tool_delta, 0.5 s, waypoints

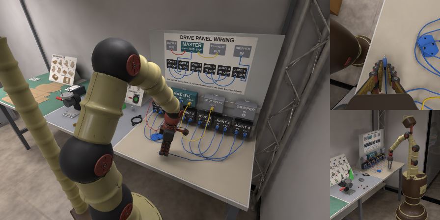R -22 682 657, -19 98 3, 14 -1 99, 13. Base. Camera 736, -1 54 84, 100 3 0

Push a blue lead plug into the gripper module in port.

R387536413487499567487 B500500500
